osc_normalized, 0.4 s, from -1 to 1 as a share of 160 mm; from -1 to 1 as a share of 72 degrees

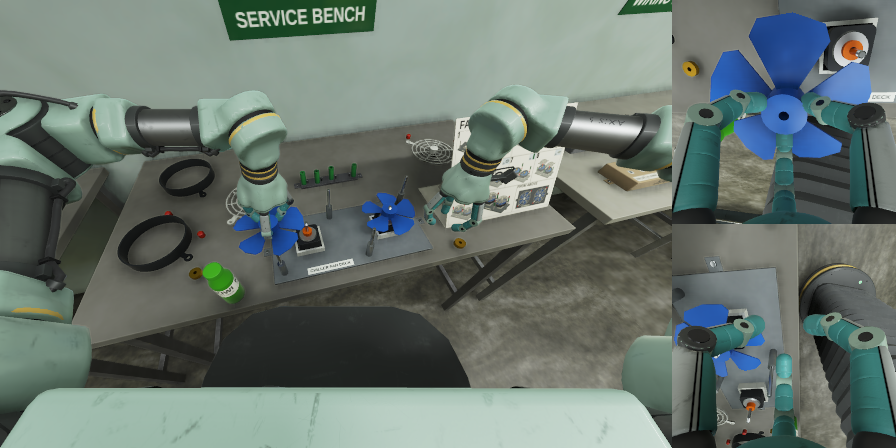R 442 -259 175, 0 0 -100, -94 35 0, 43, tips 0 -29 146, 26 15 146, -26 15 146. L 421 155 186, 6 16 -99, 65 -76 -8, 36, tips 0 26 146, 23 -13 146, -23 -13 146. Base. Head 0 52. Camera 102 0 586, 62 0 -79, 0 -100 0

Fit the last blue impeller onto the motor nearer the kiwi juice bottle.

[0.001, -0.003, -0.001, 0.000, 0.000, 0.000, 0.40, 0.000, 0.000, 0.000, 0.000, 0.000, 0.000, 0.000, 0.000, 0.000, 0.296, -0.364, -0.104, 0.001, -0.004, -0.088, 0.70, 0.000, 0.000, 0.000, 0.000, 0.000, 0.000, 0.000, 0.000, 0.000, 0.000, 0.000, 0.000, 0.000, 0.000]
